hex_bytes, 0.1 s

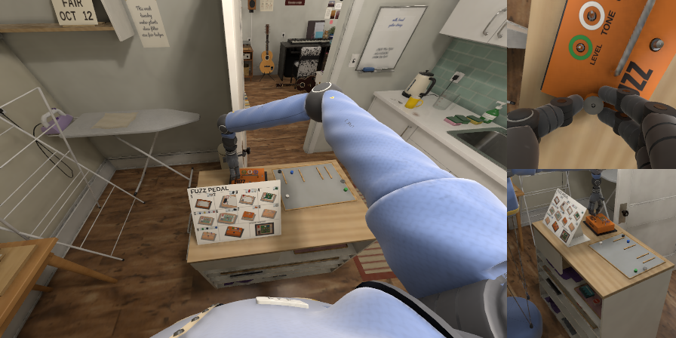R -122 786 694, 0 100 0, 33 0 -95, 18, tips 0 -22 176, 15 18 178, -15 19 178. Base. Camera 869, 0 73 68, 100 0 0

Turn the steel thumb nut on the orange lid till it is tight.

8098017F68147FEA78FFF800800800800800800800800800800800800
